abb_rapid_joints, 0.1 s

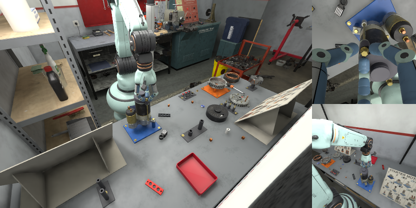R joints 9 -5 120 1 60 144, 340 -55 257, 0 0 -100, -89 -45 0, 18, tips 0 -18 147, 15 9 147, -14 8 146. Torso joints 308. Base. Camera 802 -302 658, -64 41 -65, 55 84 -1
MoveAbsJ [9.5,-4.9,120.0,1.0,59.7,143.5], vmax, fine, tool0;
g_MoveTo 18.3;
Set_thumb [0.0,-17.8,146.7];
Set_index [14.8,8.9,147.0];
Set_middle [-14.1,8.4,146.2];
Set_torso [308.0];
Set_base [0.0,0.0,0.0];

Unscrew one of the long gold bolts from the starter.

MoveAbsJ [9.5,-4.7,120.1,1.0,59.4,154.6], vmax, fine, tool0;
g_MoveTo 18.6;
Set_thumb [0.0,-16.9,147.0];
Set_index [15.1,9.1,147.0];
Set_middle [-15.3,8.5,146.8];
Set_base [-0.1,0.1,0.0];
